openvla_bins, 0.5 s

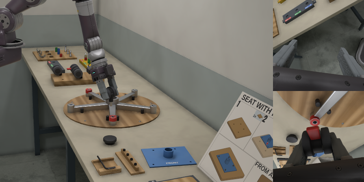R -109 16 1688, 32 95 1, 62 -22 75, 51. L -798 -284 2236, 61 64 46, -16 67 -72, 94. Base. Camera 1549, 4 -95 -32

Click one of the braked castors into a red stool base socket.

133 143 124 129 132 130 110 128 128 128 128 128 128 255 128 128 128
